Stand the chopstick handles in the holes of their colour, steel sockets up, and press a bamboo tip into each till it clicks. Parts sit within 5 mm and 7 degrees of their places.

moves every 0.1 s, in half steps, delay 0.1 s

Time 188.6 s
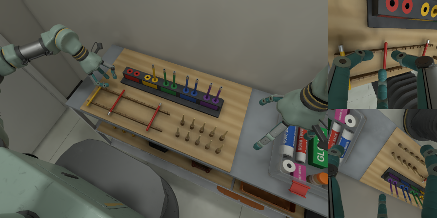C563 R572621296500600500406500534142t500418647i571541647m429541647e584580229 L427666375536593494591466524040t500528647i524486647m476486647e346610341

L411548483499440556500
L436548487498462537500
L459538492500480519500
L479524495
hold
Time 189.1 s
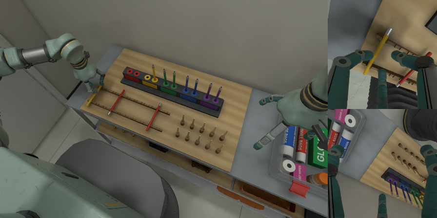C563 R572621296500600500406500534142t500418647i571541647m429541647e584580229 L411675372502600500582499558040t500528647i524486647m476486647e346609341

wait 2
L499498498
hold
L499504496t500494500i495503500m504503500
L498518494
L498528494m504502500
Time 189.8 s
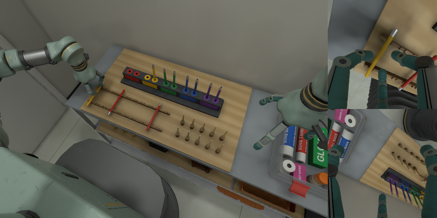C563 R572621296500600500406500534142t500418647i571541647m429541647e584580229 L409677372501600500581499559038t500527647i523486647m476487647e346609341

L500536494501500502500t500495498i494504498m506503498
L501534496t500500499i499501500m502500500
L501532496t500501500
L499522498
L499514498m499500500
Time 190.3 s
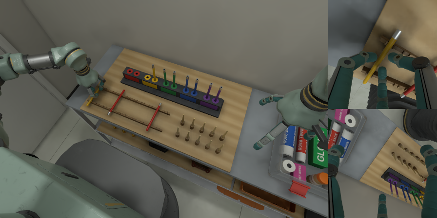C563 R572621296500600500406500534142t500418647i571541647m429541647e584580229 L409683371500600500581500559026t500521646i518490646m482489646e347612341

hold
hold
hold
hold
Lt500495500i495503500m504502500
hold
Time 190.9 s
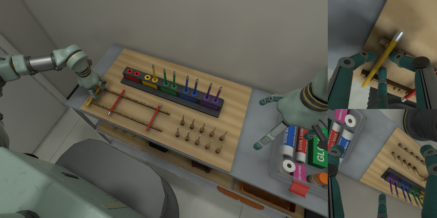C563 R572621296500600500406500534142t500418647i571541647m429541647e584580229 L409685372500600500581500559028t500522647i518489647m481489646e347613341

Li494503499
Li493504498m502501500
Li493504498
hold
Lt500499500i493504498m502501500
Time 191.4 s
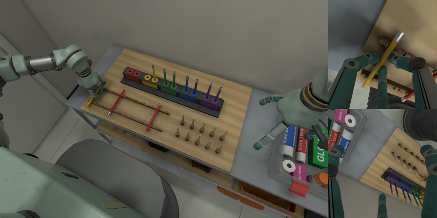C563 R572621296500600500406500534142t500418647i571541647m429541647e584580229 L409685372500600500581500559017t500518647i512493647m484491647e347613341

Li493504497
Lt500498500m503501500
Lt500497499
Lm504500499
Lt500497498
hold
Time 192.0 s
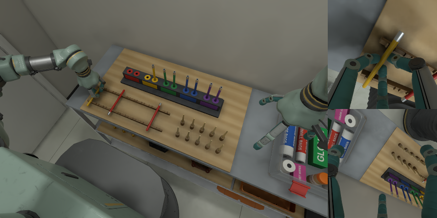C563 R572621296500600500406500534142t500418647i571541647m429541647e584580229 L409685372500600500581500559016t500517647i511493647m485492647e347613341

hold
L506472498
L517444500499504498500
L543408508499514485500
L571390513501528472500
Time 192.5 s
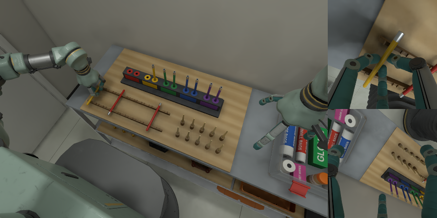C563 R572621296500600500406500534142t500418647i571541647m429541647e584580229 L411681372500600500582500558015t500517646i511493647m485492647e347612341

L592390518505546449500
L603402520512562432500
L606418523519570419500
L607430525527572411500
L607444525537568408500
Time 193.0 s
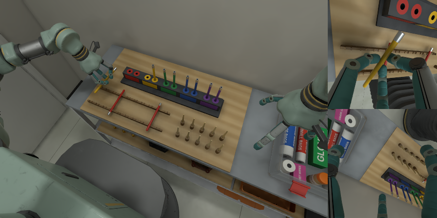C563 R572621296500600500406500534142t500418647i571541647m429541647e584580229 L430662375537593499590464526015t500517646i511493647m485492647e347609342

L605452526544562405500
L600464523551554407500
L594472524554546408500
L585480523555536410500
L580488522553526411500
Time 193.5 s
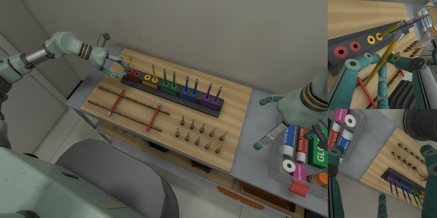C563 R572621296500600500406500534142t500418647i571541647m429541647e584580229 L452653380584554495552418476015t500517646i511493647m485492647e347620339

L578496521545514412500
L575504520534506418500
L565514515522500437500
L553518511511498460500
L534514505
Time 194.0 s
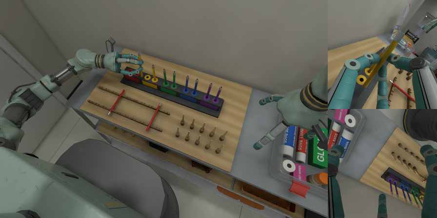C563 R572621296500600500406500534142t500418647i571541647m429541647e584580229 L468652384600506495503413451015t500517646i511493647m485492647e361646334

L517508500
L506502498
hold
hold
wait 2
L500498500
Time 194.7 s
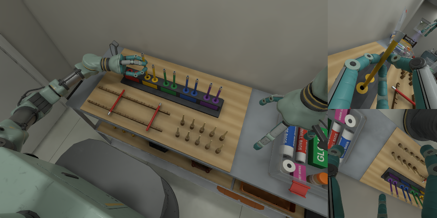C563 R572621296500600500406500534142t500418647i571541647m429541647e584580229 L471654385600500496498413450015t500517646i511493647m485492647e367651333

L500502500503500501500
L500504500
L500508500
L500512500501500502500
L499520498
L499530498
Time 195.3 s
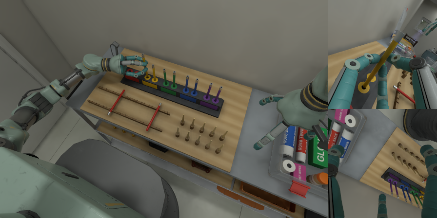C563 R572621296500600500406500534142t500418647i571541647m429541647e584580229 L471655385600501496499414450015t500517646i511493647m485492647e367651333

L499538496
L499544498
L499544496
L497538499
L499526498
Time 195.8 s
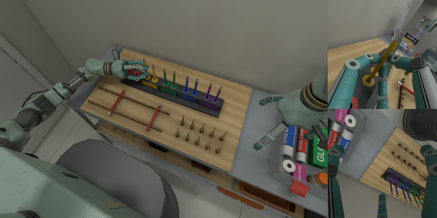C563 R572621296500600500406500534142t500418647i571541647m429541647e584580229 L471663385600501496499414450015t500517646i511493647m485492647e370654332

L499514498
hold
hold
hold
hold
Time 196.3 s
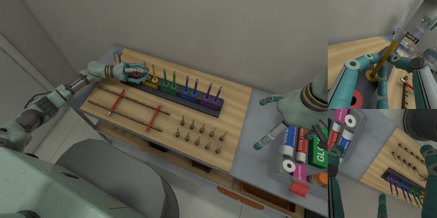C563 R572621296500600500406500534142t500418647i571541647m429541647e584580229 L471667385600502496499414450015t500517646i511493647m485492647e371655331

Lt500500501i497502498m500500499
L497494499t500499500i499500500m501500500
L497490499t500501500i501499500m499499500
L495484498t500503499i502499500m498498500
L480474497t500505500i503498500m497497500
L462464495498502507500t500508500i510495499m493496500
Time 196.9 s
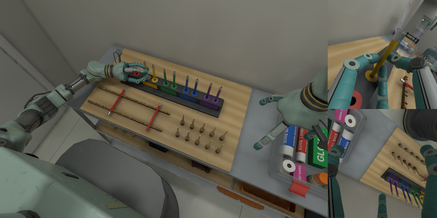C563 R572621296500600500406500534142t500418647i571541647m429541647e584580229 L471666385600502496499414450018t500518646i513492647m484492647e371655331

L455458482489512529500t500508500i511494499m492495499
L459458470478522557500m494496500
L474466458468520575500m497498500
L487478452461512586500
L501490444461496586500e494390555
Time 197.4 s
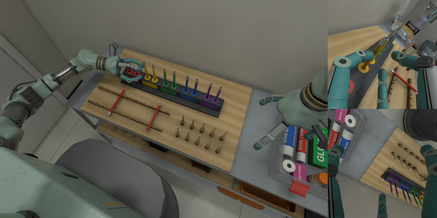C563 R572621296500600500406500534142t500418647i571541647m429541647e584580229 L465659381596523486515411457039t500528646i523486646m476486647e361641337

L510496439465484585500e511404549
L519502434470474581500e529424545
L524504432475464577500
L530508430478456574500
L535510426481446571500
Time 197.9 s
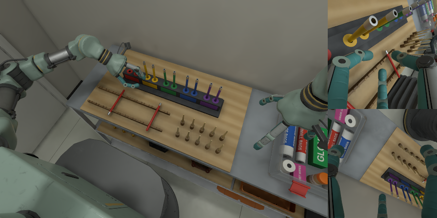C563 R572621296500600500406500534142t500418647i571541647m429541647e584580229 L466661369571568482565426481040t500528646i524486646m476486647e362623347

L540514422485438569500
L544518420487430571500
L548524417490422572500
L552530413492418573500
L553538411497424567500
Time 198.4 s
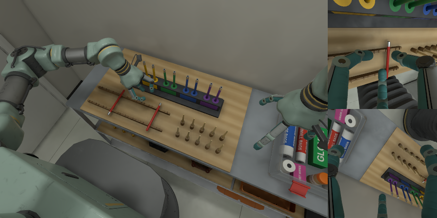C563 R572621296500600500406500534142t500418647i571541647m429541647e584580229 L473665354536593494592466521040t500528646i524486646m476486647e382614355

L550544416500436558500
L538546433500456540500
L523542453501474525500
L510530475
hold
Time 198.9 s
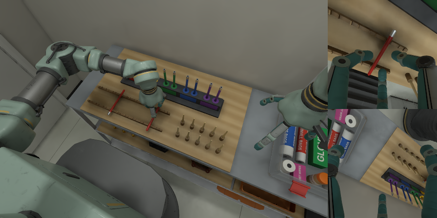C563 R573621296500600500406500534142t500418647i571541647m429541647e584580229 L482674340502600500583499556040t500528646i524486646m476486647e412613356

L501506496500498500500
L499500496
hold
hold
hold
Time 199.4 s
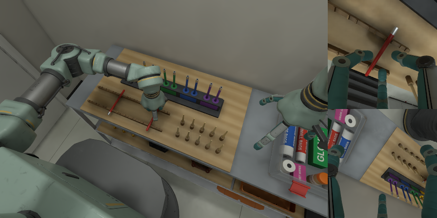C563 R572621296500600500406500534142t500418647i571541647m429541647e584580229 L482676338500600500581500558040t500528646i524486646m476486647e414614355

hold
L496498499
L494498502
hold
hold
L497498499
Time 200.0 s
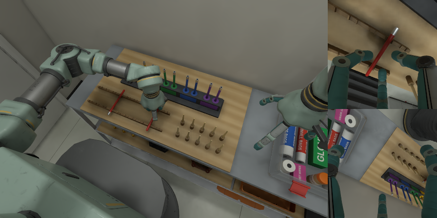C563 R572621296500600500406500534142t500418647i571541647m429541647e584580229 L482676339500600500581500558040t500528646i524486646m476486647e414614356

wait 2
L497510499t500496501i497502501m505503500
L497524499
L497534499t500495500i496502500
L497536499t500497499i497502499m503502499
L498532501t500492497i491506496m509505496
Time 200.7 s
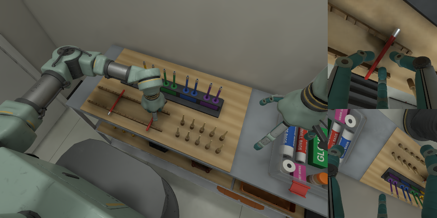C563 R572621296500600500406500534142t500418647i571541647m429541647e584580229 L482680339500600500581500558031t500523647i521488647m481489647e414616355

L497528499t500499500i498501500m501500500
L497518499i500500501m498499501
hold
hold
hold
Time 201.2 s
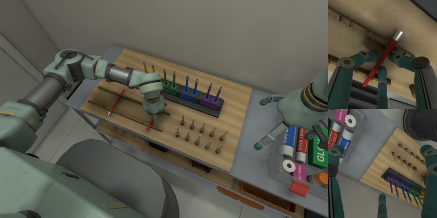C563 R572621296500600500406500534142t500418647i571541647m429541647e584580229 L482685339500600500581500558027t500521646i518489647m482489647e414619354

hold
L497498499t500496500i495503500m504502500
hold
Li495503500
Li494504499
Li493504498
Li493504498
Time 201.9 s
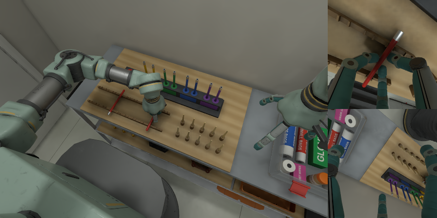C563 R572621296500600500406500534142t500418647i571541647m429541647e584580229 L482685339500600500581500558018t500518647i513492647m485491647e414619354

Lt500499500i493504497
Lt500498500m502500500
Lt500497500m503500500
Lt500496499m504500499
Lm505499498
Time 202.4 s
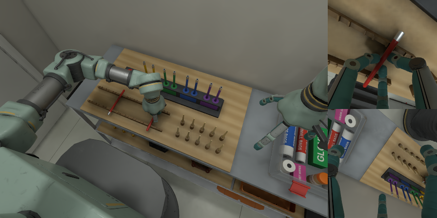C563 R572621296500600500406500534142t500418647i571541647m429541647e584580229 L482685339500600500581500558017t500518647i511494647m484492647e414619354

Lt500496498
hold
hold
L493474505
L486446514501502497500
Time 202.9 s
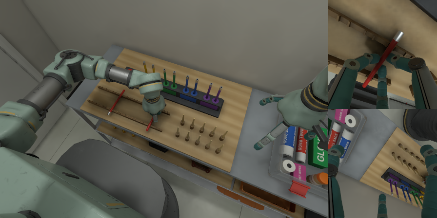C563 R572621296500600500406500534142t500418647i571541647m429541647e584580229 L482685339500600500581500558016t500516647i512493647m485491647e414619354

L465414538502508489500
L444396563504520477500
L426396584508536459500
L416404596514550440500
L413420602522558426500
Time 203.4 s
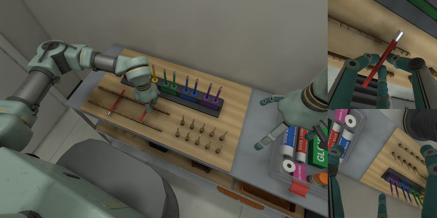C563 R572621296500600500406500534142t500418647i571541647m429541647e584580229 L476671347510599501586490551016t500516647i512493647m485491647e400611357

L415432601531562421500
L422442601540560417500
L428450596547554417500
L439460590551546422500
L451468582553538428500
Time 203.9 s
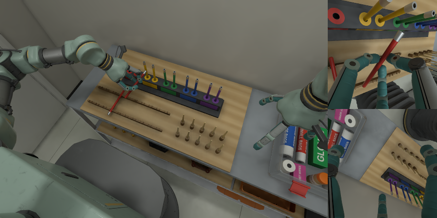C563 R572621296500600500406500534142t500418647i571541647m429541647e584580229 L462657366560580504580440509016t500516647i512493647m485491647e358614347

L462474571553530434500
L469482562550524437500
L477486555547518441500
L482492549543514442500
L490496548539508437500
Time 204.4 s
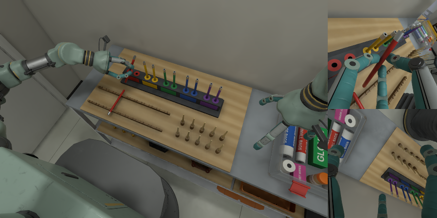C563 R572621296500600500406500534142t500418647i571541647m429541647e584580229 L456652380590544507544415470016t500516647i512493647m485491647e344623336

L496502548533504433500
L504510541524500442500
L512518532515498458500
L513514519
L511508507505500490500
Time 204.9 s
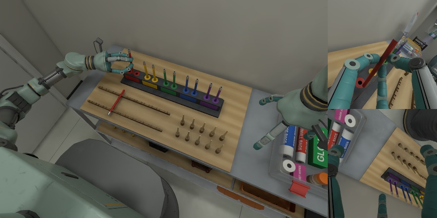C563 R572621296500600500406500534142t500418647i571541647m429541647e584580229 L456652389599505509509413452016t500516647i512493647m485491647e352645329

hold
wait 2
L499498498
hold
L500500500
L500502500499500498500
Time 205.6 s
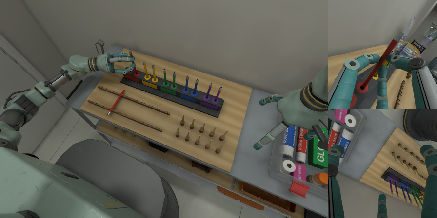C563 R572621296500600500406500534142t500418647i571541647m429541647e584580229 L457653391600500509505414450016t500516647i512493647m485491647e356648329

L500506500
L501508497
L501514497
L499520498
L499530498
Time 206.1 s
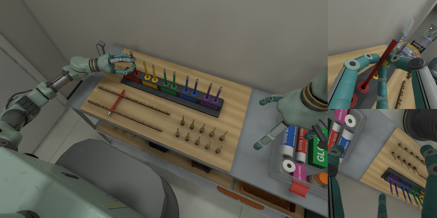C563 R572621296500600500406500534142t500418647i571541647m429541647e584580229 L457655391600499509504413450016t500516647i512493647m485491647e357650328

L499538498
L499542498
L499542498
L497536499
L499526498
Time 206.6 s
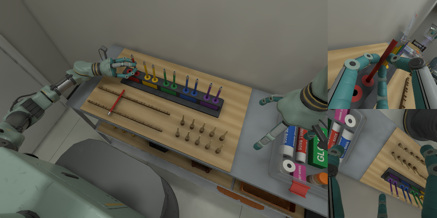C563 R572621296500600500406500534142t500418647i571541647m429541647e584580229 L457662391600500509504413450016t500516647i512493647m485491647e360653327

L499516498
hold
hold
hold
hold
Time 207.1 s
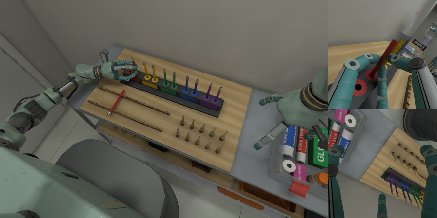C563 R572621296500600500406500534142t500418647i571541647m429541647e584580229 L457666391600500509504413450016t500516647i512493647m485491647e361655327

hold
hold
hold
L501496497
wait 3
L499494498t500501500i495503497m500501500
L499492498i498501499m500501500
L499490498i501500500m500499500
L495486498t500501500i502499500m499498500
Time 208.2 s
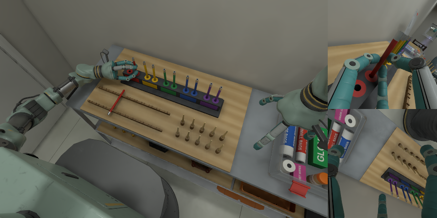C563 R572621296500600500406500534142t500418647i571541647m429541647e584580229 L458666391600500509504413450017t500518647i512493647m484492647e361655327

L478476493t500503500i503498500m497497500
L458464490500502506500t500504500i503498500m496497500
L439458479500512534500t500510500i511494500m491495500
L433458467504522564500t500508500m494497500
L436466459521530586500
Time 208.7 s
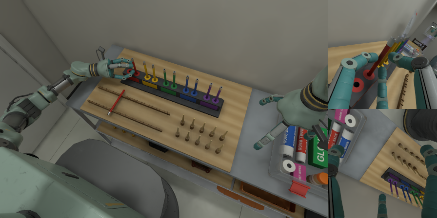C563 R572621296500600500406500534142t500418647i571541647m429541647e584580229 L453662390600504508507413450028t500523647i517490647m480488647e355650327

L445478454542536593500
L455490452564542588500
L464496453578552580500
L470502451584560574500
L473504450585568569500
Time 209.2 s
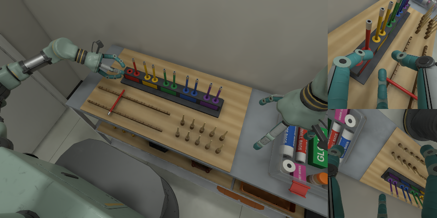C563 R572621296500600500406500534142t500418647i571541647m429541647e584580229 L443660380581558495534445424040t500528647i525486647m476486647e343623335

L476508447578574569500
L480512444571580572500
L485516442562584578500
L486520439551586582500
L487522441538592582500
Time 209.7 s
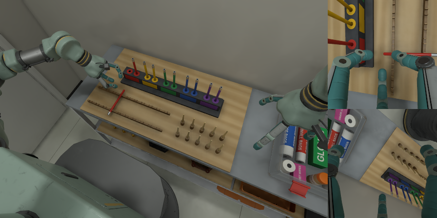C563 R572621296500600500406500534142t500418647i571541647m429541647e584580229 L437663370544590502499503400040t500528647i525486647m476486647e347612341

L487526441525594580500
L487534441510596575500
L488542443500592566500e612444551
L489546453494570549500e590450538
L490542467494546530500
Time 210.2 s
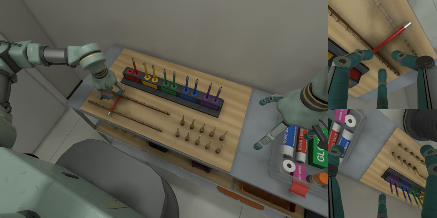C563 R572621296500600500406500534142t500418647i571541647m429541647e584580229 L434670358496600507437503423040t500528647i525486647m476486647e366604352

L493530481
L494518489498510507500
hold
hold
hold
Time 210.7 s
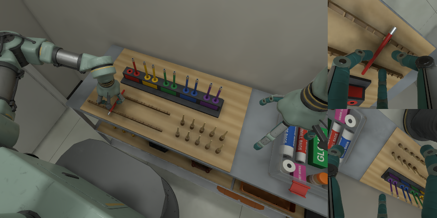C563 R572621296500600500406500534142t500418647i571541647m429541647e584580229 L433676354484598507423492437040t500528647i525486647m476486647e374600355

hold
L499510498t500494500i495503500m505503500e507502502
L499524498e510500503
L500534500t500499499i498501499m501501499e514506503
L500536500t500495498i492504497m507504497
L500534500t500499500i498501500m501501500
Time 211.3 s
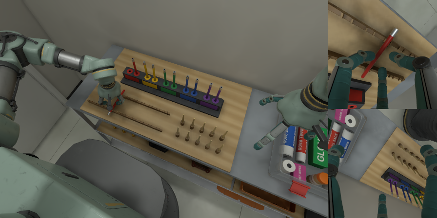C563 R572621296500600500406500534142t500418647i571541647m429541647e584579229 L433679354484598507423491437031t500523647i521488647m480488647e375600356

L497530499
hold
hold
L499502498
hold
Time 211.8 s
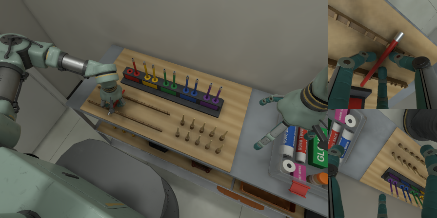C563 R572621296500600500406500534142t500418647i571541647m429541647e584580229 L433685354484598506423491437028t500522647i519489647m481489647e376603356

hold
hold
Lt500495500i496503501m504502500
Li495503500
Li494504499
Lt500497500i493504498
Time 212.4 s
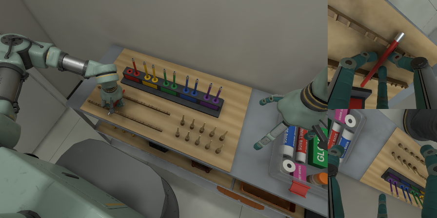C563 R572621296500600500406500534142t500418647i571541647m429541647e584580229 L433685354484598507423491437022t500519647i516491648m483491647e376603356

Lt500497500i493504498
Lt500496499i493504497
Li492504497
Lt500496498
Lt500496497m501500500
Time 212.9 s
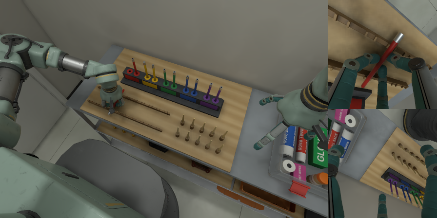C563 R572621296500600500406500534142t500418647i571541647m429541647e584580229 L433685354484598507423491437016t500517647i512493647m485491647e376603356

Lm502500500
hold
hold
L499472503
L500444511499496496500
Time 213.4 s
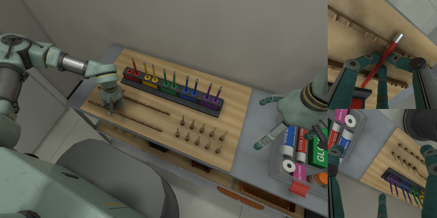C563 R572621296500600500406500534142t500418647i571541647m429541647e584580229 L433685354484598507423491437016t500517646i511493647m485492647e376603356

L498410530503478484500
L499392549506458468500t500501502m500499500
L499396562504434447500t500503503m501499499
L499410566501418432500m501498498
L497428567490410421500m502496498
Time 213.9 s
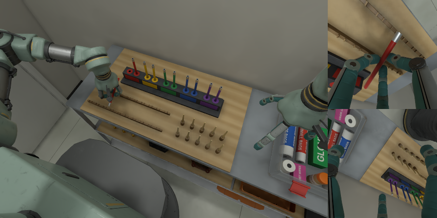C563 R572621296500600500406500534142t500418647i571541647m429541647e584580229 L434670361496600507434503424016t500518647i510493647m484492647e367597353

L499438568478410415500t500499500m503495499
L502448570464416413500t500497498m505495500
L504454569452422413500
L507460568440428417500
L509466565431432421500
